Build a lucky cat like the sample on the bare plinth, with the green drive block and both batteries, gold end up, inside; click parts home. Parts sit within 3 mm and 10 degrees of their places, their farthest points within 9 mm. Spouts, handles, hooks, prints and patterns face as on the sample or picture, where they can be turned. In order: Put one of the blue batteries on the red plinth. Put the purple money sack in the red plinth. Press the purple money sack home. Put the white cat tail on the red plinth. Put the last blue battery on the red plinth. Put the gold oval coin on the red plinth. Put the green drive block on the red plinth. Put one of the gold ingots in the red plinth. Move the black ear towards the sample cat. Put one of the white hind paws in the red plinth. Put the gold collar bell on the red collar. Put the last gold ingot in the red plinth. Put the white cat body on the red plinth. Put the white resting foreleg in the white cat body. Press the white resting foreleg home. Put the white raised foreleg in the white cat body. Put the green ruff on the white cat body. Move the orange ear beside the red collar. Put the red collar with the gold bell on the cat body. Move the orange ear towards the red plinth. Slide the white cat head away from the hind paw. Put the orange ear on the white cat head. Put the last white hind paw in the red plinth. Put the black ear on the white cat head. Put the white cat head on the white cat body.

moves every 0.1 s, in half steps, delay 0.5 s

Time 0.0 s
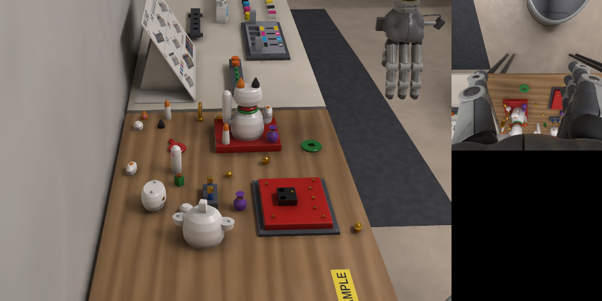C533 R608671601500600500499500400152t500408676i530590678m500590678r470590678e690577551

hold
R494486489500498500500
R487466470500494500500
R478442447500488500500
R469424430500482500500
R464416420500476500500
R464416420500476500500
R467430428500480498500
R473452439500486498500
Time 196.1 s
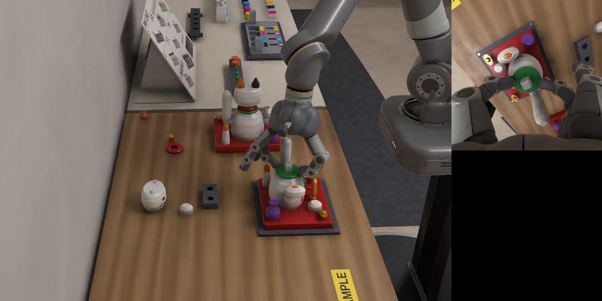C533 R536700535492599490411497545047t500464658i530596676m500533660r470596676e599579603

R500498500t500499502i500501500m500501500
R500496500t500498504i500501500m500503502
R500494500t500495507m500505505
R500492500t500493510i500508496m500509512r500508496
Rt500495508i500516491r500517491
Ri500521487r500517490
Rt500499502i500519487r500516489
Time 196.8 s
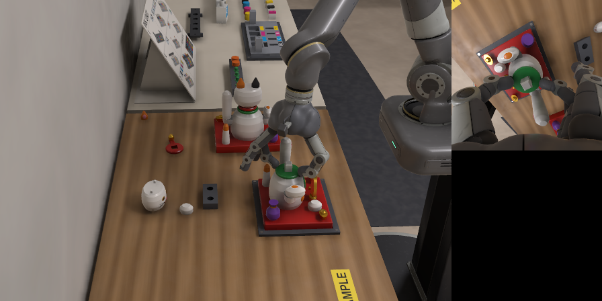C533 R536700535492599490411497545047t500463659i530596676m500534660r470596676e599579603

Ri500512490r500512491
Ri500508493r500511491
hold
Rt500500499r500504496
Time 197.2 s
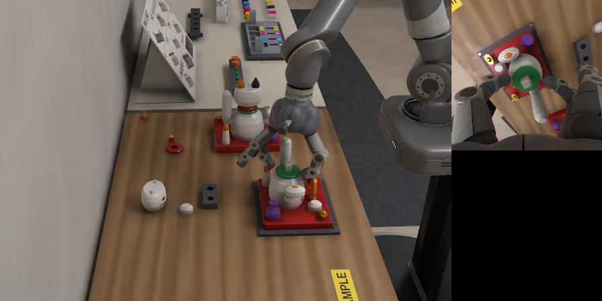C533 R536698535492599490411497545064t500456669i530606671m500543672r470607671e600578603

hold
Rt500499500
Rr500501499
hold
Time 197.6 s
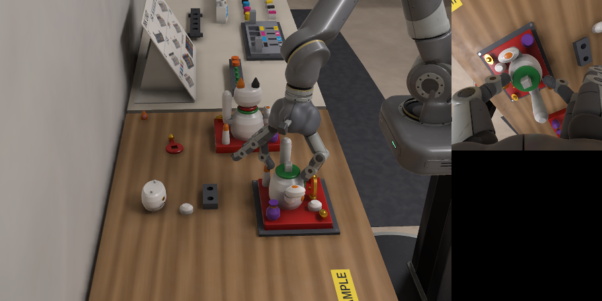C533 R536698535492599490411497545065t500455671i530619662m500543673r470621660e600578603

R500494500
R498472502
R497450505500498500500
R483438511500494500500
R467438521502490500500e510498511
R445454537504484497500
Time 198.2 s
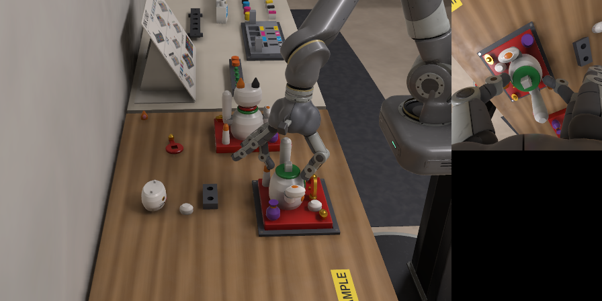C533 R536698535492599490411497545065t500455670i530619662m500543673r470624657e600578603

R428474549506476497500
R414496559508464497500
R406510564510456499500
R405520567510454499500
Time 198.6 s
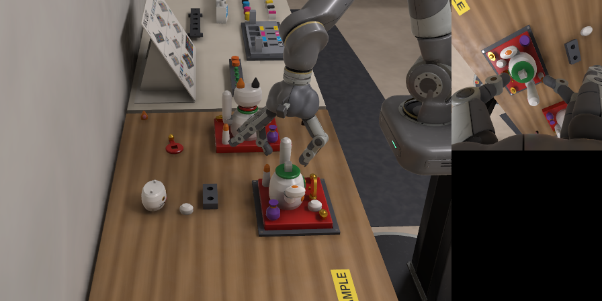C533 R533687537491599489409497542065t500455671i530619662m500543673r470624657e606576602

R407524566510452501500e422550532
R409526568512452502500e431548528
R412526574513452504500
R416526575511452504500
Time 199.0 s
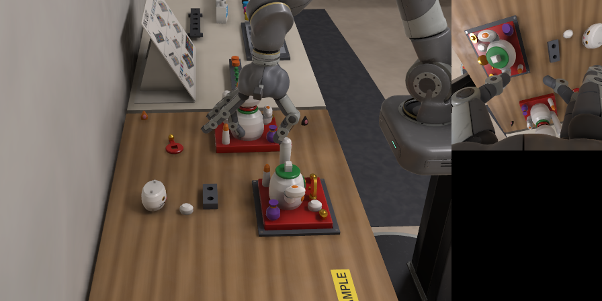C533 R517683548495600492402497521065t500455671i530619662m500543673r470624657e596581609

R418526577511452504500
R421526581509454507500
R424526584509454509500
R426524588509452509500e474538532
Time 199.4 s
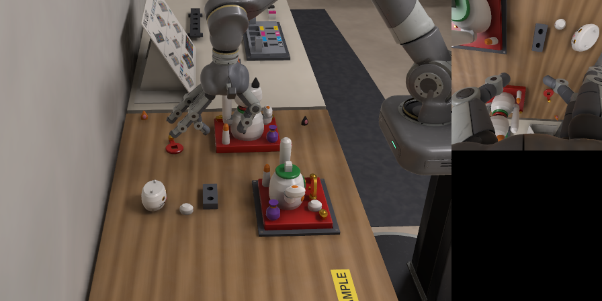C533 R496688564497600499401497484065t500455671i530619662m500543673r470624657e579591617

R430524589509452509500e477540536
R433526591507452509500
R433524593507452509500
R435524593506454511500
